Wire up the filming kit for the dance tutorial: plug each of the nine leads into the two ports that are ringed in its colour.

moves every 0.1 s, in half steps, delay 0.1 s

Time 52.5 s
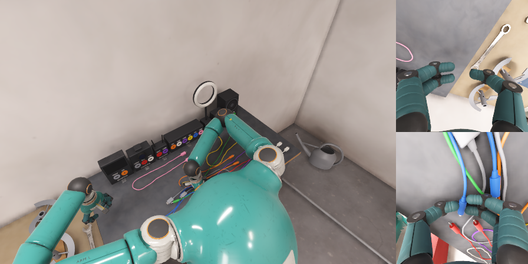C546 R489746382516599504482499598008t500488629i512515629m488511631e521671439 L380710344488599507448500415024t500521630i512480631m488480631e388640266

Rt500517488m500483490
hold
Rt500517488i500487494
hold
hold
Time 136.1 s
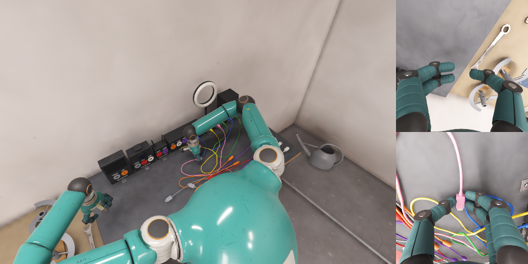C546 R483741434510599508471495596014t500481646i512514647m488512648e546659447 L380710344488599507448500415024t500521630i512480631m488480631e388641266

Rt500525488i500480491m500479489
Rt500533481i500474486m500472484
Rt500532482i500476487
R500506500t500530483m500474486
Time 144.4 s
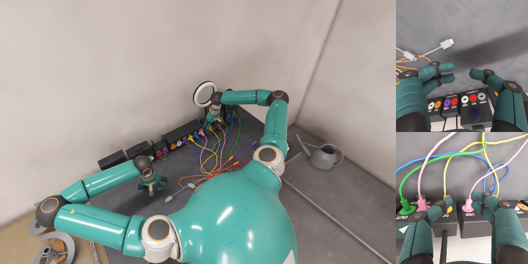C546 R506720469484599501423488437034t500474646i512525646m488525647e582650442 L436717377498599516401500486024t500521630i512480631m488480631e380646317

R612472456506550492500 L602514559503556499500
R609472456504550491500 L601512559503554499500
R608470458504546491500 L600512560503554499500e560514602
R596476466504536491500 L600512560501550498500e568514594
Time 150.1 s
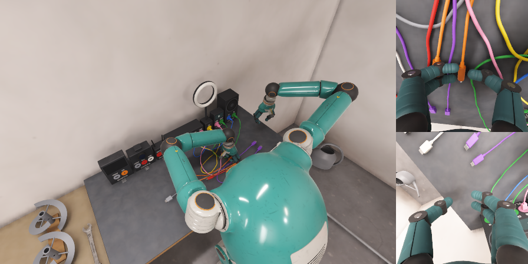C546 R581710474498599514401500485034t500474646i512525646m488525647e649640435 L531746435513598512427501569016t500519629i512487627m488483630e459671395

hold
hold
L502504496t500497502i500498503m500502501
L502502496t500495501i500503501m500505500
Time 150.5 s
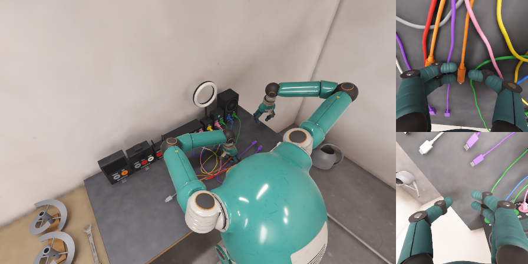C546 R581710474498599514401500485034t500474646i512525646m488525647e649640435 L531746435512598513427500569018t500519628i512484629m488482630e459671395

Li500504501m500505500
L502504496t500495500i500505500m500505500
Li500505500m500505500
Lt500497500i500505500m500505500
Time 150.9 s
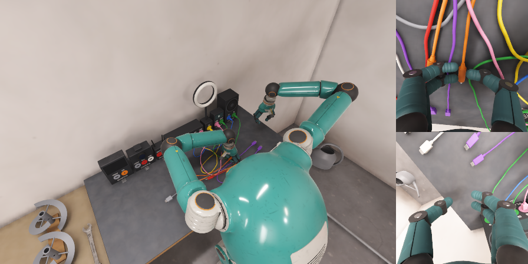C546 R581710474498599514401500485034t500474646i512525646m488525647e649640435 L531746434512598513427500569011t500515629i512487630m488487631e459671395

Lt500501500i500500501m500501500
Lt500493496i500506497m500506497
Lt500486491i500512493m500512493
Lt500481487i500516490m500516490
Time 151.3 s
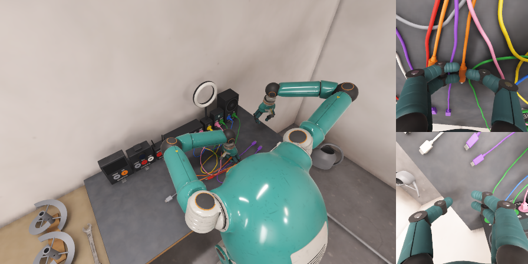C546 R581710474498599514401500485034t500474646i512525646m488525647e649640435 L531746434512598513427500569008t500514629i512489630m488489631e459671395

Lm500516490
Lt500481487
L500500500
L498482499e499482502
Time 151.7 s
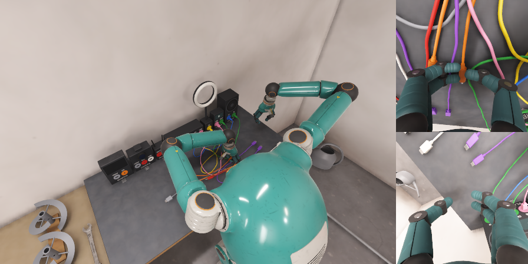C546 R581710474498599514401500485034t500474646i512525646m488525647e649640435 L531746434512598513427500569006t500513629i512490629m488490631e459671395

L498464499i500516491
L500456500
L500462500
L500476500
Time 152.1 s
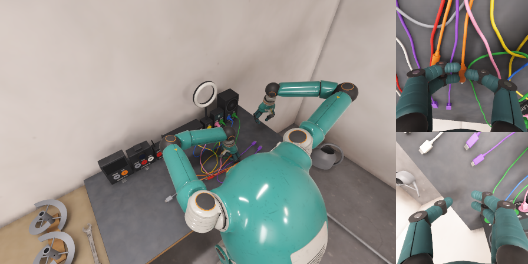C546 R581710474498599514401500485034t500474646i512525646m488525647e649640435 L531740434512598513427500569006t500513629i512490630m488490631e458667395

L500490500
L500496500t500482487i500515491
Lt500486490i500512493m500513492
Lt500486491i500511494m500513493
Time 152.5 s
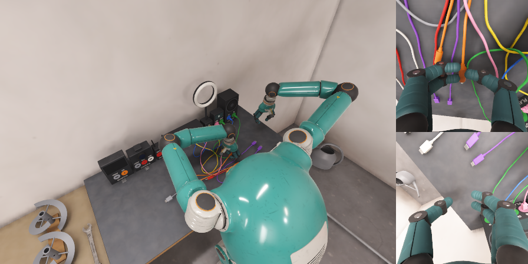C546 R581710474498599514401500485034t500474646i512525646m488525647e649640435 L531737434512598513427500569006t500513629i512490630m488490631e458665395

L500502500
hold
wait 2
L500502500
hold
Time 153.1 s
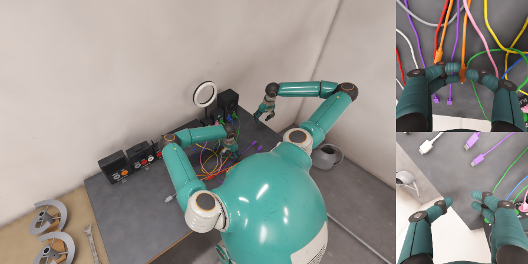C546 R581710474498599514401500485034t500474646i512525646m488525647e649640435 L531737434512598513427500569006t500513630i512490630m488490631e458665395

hold
hold
L483488499500494500500
L461474499500484500500
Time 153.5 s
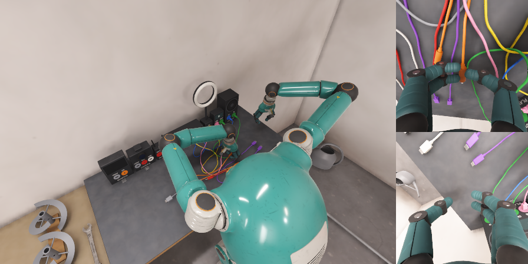C546 R581710474498599514401500485034t500474646i512525646m488525647e649640435 L531737434512598513427500568006t500513630i512490630m488490631e458665395

L431462501500470500500
L408460498500458500500
L397470498500446500500
L393484498499440502500e436478452
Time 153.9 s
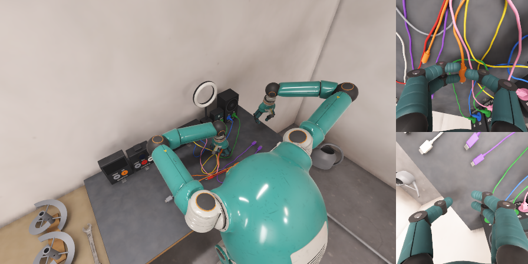C546 R581710474498599514401500485034t500474646i512525646m488525647e649640435 L514729434509598516412500548006t500513630i512490630m488490631e447661389

L389492501499434502500e442482450
L392498500502432501500e448490451
L392500500502434501500e452494451
L390502499499434502500e457496451
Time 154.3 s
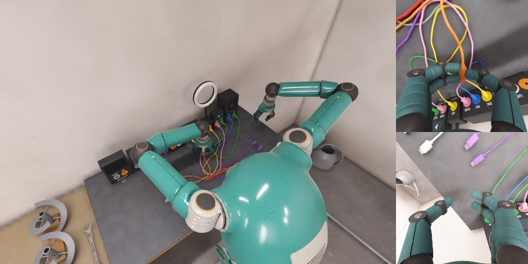C546 R581710474498599514401500485034t500474646i512525646m488525647e649640435 L490728434500598519400500500006t500513630i512490630m488490631e434657378

L391504501499438502500e462498453
L395512501502446501500e467502458
L409520506502458501500
L426520511499470502500
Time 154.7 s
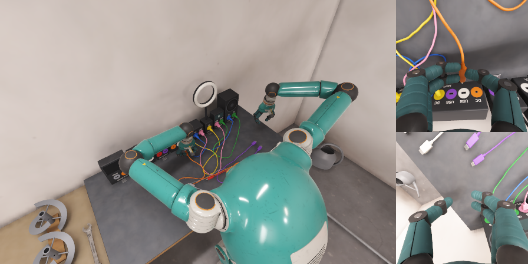C546 R581710474498599514401500485034t500474646i512525646m488525647e649640435 L466729433492598517410500457006t500513630i512490630m488490631e425657367

L450518516499484502500
L474514517500494500500
L490506513
L497502507
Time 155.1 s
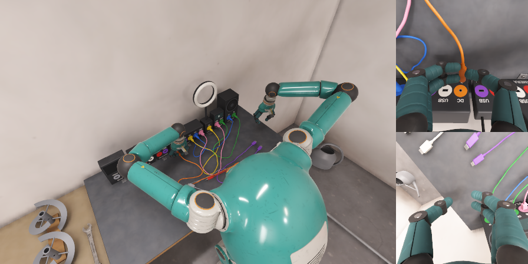C546 R581710474498599514401500485034t500474646i512525646m488525647e649640435 L456733437490598516415500447006t500513630i512490630m488490631e423659365

L499502502502500501500
hold
hold
hold
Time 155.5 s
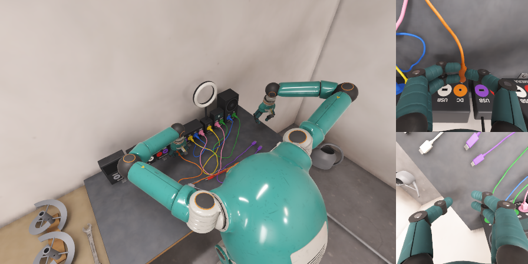C546 R581710474498599514401500485034t500474646i512525646m488525647e649640435 L456733437490598516415500447006t500513630i512490630m488490631e423660365

hold
L492500516
L485502531
L484506534
L485510531
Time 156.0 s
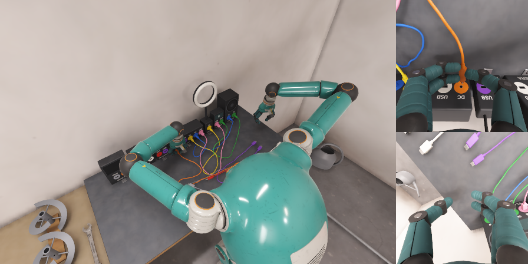C546 R581710474498599514401500485034t500474646i512525646m488525647e649640435 L454733441490598516415500447006t500513630i512490630m488490631e424660367

L489512524
L491514514
L493510510
L493504510
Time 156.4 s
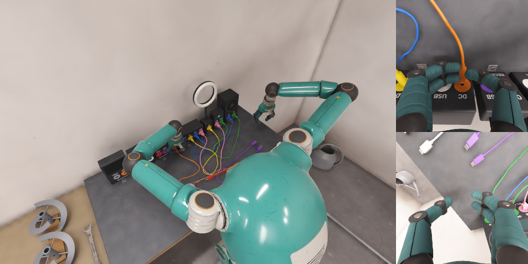C546 R581710474498599514401500485034t500474646i512525646m488525647e649640435 L452736445490598516415500447006t500513630i512490630m488490631e426663370

L493502510
L494502508
L496500509
L492498512500502500500t500485490i500512493m500513492
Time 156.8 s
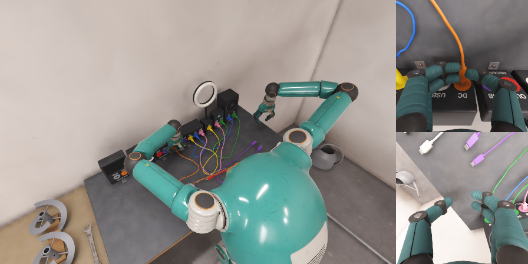C546 R581710474498599514401500485034t500474646i512525646m488525647e649640435 L450737447490598516415500447006t500513630i512490630m488490631e427664370

L491498514t500483488i500514492m500515491
L490498515t500482487i500515491m500516490
Lt500481486i500516490m500517489
hold
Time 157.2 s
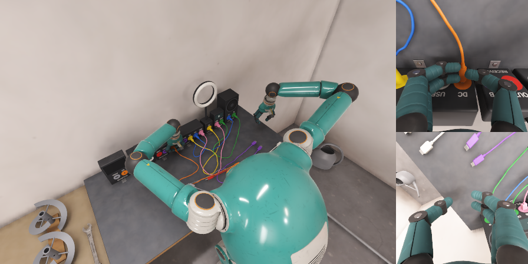C546 R581710474498599514401500485034t500474646i512525646m488525647e649640435 L450737448490598516415500448005t500513630i512490630m488490631e428664371

hold
L490496515504500502500t500479484i500517489m500518488
L488496521
Lt500479483i500518489m500519487
hold
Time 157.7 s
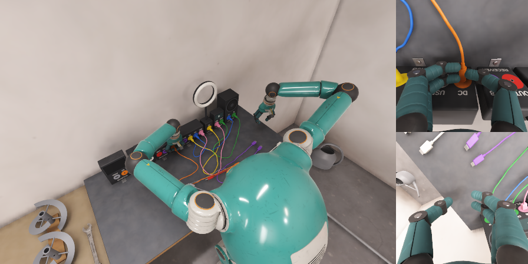C546 R581710474498599514401500485034t500474646i512525646m488525647e649640435 L449737449490598516415500448005t500513630i512490630m488490631e428664372

L495498511
L497498507e502492501
hold
L497498507
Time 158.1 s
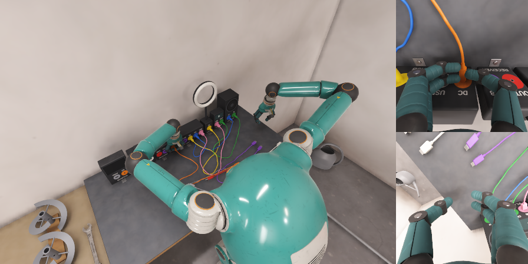C546 R581710474498599514401500485034t500474646i512525646m488525647e649640435 L449737449490598517415500448005t500513630i512490630m488490631e428664371

hold
hold
L495496511
L493496514
L490496517
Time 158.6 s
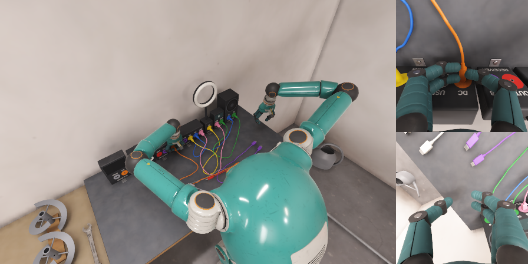C546 R581710474498599514401500485034t500474646i512525646m488525647e649640435 L449737449490598516415500448005t500513630i512490630m488490631e428663372

L489496519
L488496521
L489496519
L491496514
L496498509
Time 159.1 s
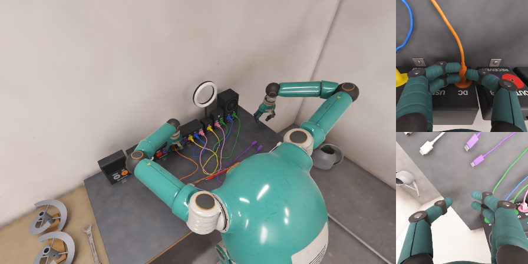C546 R581710473498599514401500485034t500474646i512525646m488525647e649640435 L449737449490598516415500448005t500513630i512490630m488490631e428664372

L497498507
hold
hold
R492514489499516502500t500504500i500496500m500496500 L498498504500500500500t500483488i500514492m500514491
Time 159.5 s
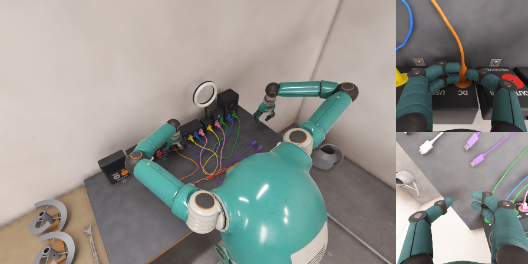C546 R581710474498599514401500485034t500474646i512525646m488525647e649640435 L449737449490598517415500448005t500513630i512490630m488490631e428663371

R483528479499534502500t500508498i500495499m500494499 L500498500t500494497i500505498m500505498
R476536471499552502500t500503500i500497500m500497500 Lt500501500i500499500m500499500
R474540466498568504500t500510497i500493498m500493498 Lt500502500i500498500m500498500
R472542465500578504500t500518493i500486496m500486495 Lt500504500i500497500m500496500
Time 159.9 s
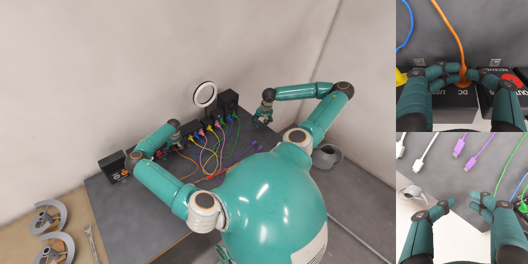C546 R577716469501599514401499515025t500479645i512521646m488521646e647641438 L449736449490598517415500448007t500514630i512489631m488490631e428663371

R472540465500578504500t500498501i500501501m500501501 Lt500504500i500496500m500495500
R474536466500570504500m500505502 Lt500506500i500493500m500493500
R477530469501558503500 L503498499t500503500i500495500
R480524473501540503500 L506480492m500497499
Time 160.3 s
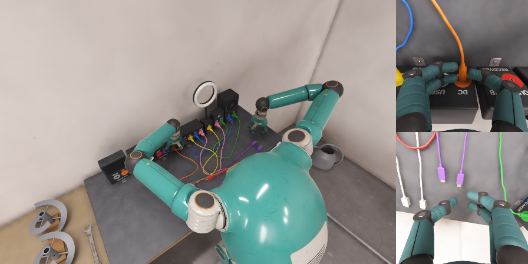C546 R572724461505599512423496564021t500481645i512519646m488519646e641644446 L449736449489598517415500448018t500519630i512484631m488484631e428663371

R485518480501524503500i500501500 L505462485t500501499i500497500m500497499
R493510488 L498456468500498500500t500507500i500493500m500493499
R496506494500504500500 L490460451498496499500i500493500m500493500
L477468432498492499500t500505500
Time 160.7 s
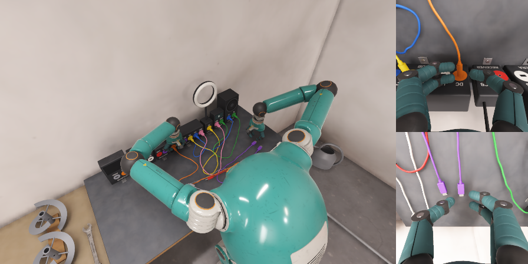C546 R569728458506599512434494575026t500478646i512521647m488521647e637646450 L450729444489598517415500447027t500523629i512479631m488479630e425660368

L465476415498488499500e460470426
L457478400498484499500
L454476396496482498500
L453478394496480498500
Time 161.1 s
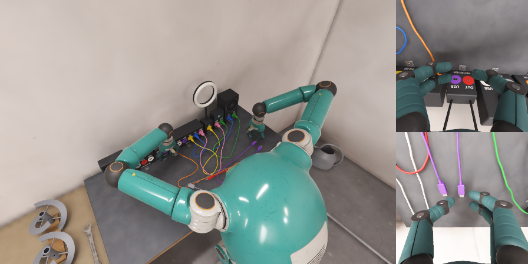C546 R569728458506599512434495575026t500478646i512521647m488521647e636646450 L442723425488598515421500439034t500526629i512475631m488475631e417653352

L453478394496478498500
L453480394497478496500
L454480396497478496500
L454478396496478498500
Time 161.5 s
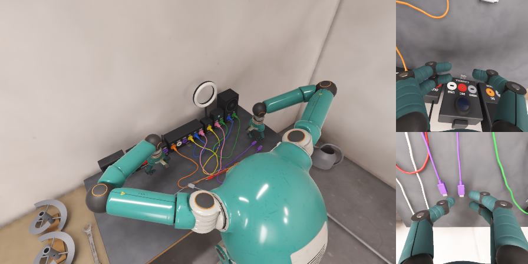C546 R569728458506599512434495575026t500478646i512521647m488521647e636646450 L431718401488599512432500427034t500526629i512475631m488475631e412649328

L457478395496480498500
L454478396496482498500
L456478402497484496500
L461480413499486497500
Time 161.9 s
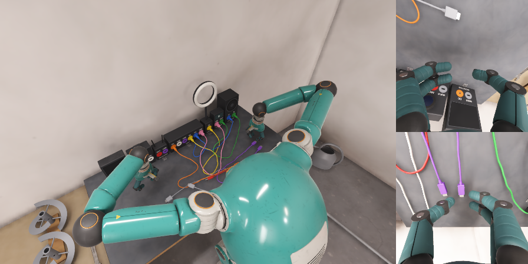C546 R569728458506599512434495575026t500478646i512521647m488521647e636646450 L421713378488599508443500418034t500526629i512475631m488475631e414644303

L470484428498490499500
L476490447
L485494466
L492496485
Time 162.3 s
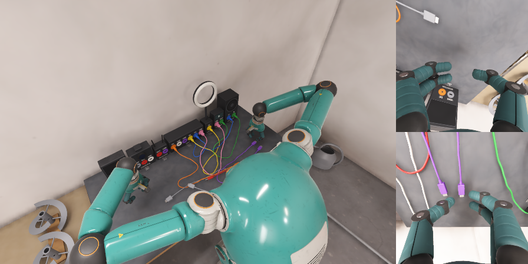C546 R569728458506599512434495575026t500478646i512521647m488521647e636646450 L415710364488599507448500415034t500526629i512475631m488475631e422640286

hold
L500500500
hold
R500502500
R500518500
